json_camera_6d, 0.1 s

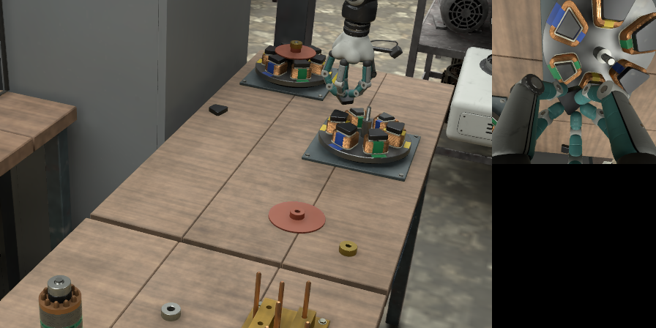R 241 -173 1885, -7 86 50, -92 14 -37, 31, tips 0 -28 144, 14 -5 140, 10 13 140, -12 22 145, -22 -6 144. Base. Camera 1707, 6 -88 -47
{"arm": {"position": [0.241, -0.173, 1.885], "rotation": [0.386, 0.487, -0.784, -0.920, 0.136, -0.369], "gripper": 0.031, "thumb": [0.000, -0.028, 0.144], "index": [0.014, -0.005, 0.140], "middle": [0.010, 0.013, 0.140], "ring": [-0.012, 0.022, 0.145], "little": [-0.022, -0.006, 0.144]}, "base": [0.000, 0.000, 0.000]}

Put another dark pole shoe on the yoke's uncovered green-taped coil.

{"arm": {"position": [0.268, -0.160, 1.895], "rotation": [0.514, 0.463, -0.722, -0.855, 0.208, -0.475], "gripper": 0.016, "thumb": [0.000, -0.020, 0.141], "index": [0.014, -0.005, 0.139], "middle": [0.010, 0.013, 0.140], "ring": [-0.010, 0.008, 0.138], "little": [-0.014, -0.006, 0.140]}, "base": [0.000, 0.000, 0.000]}
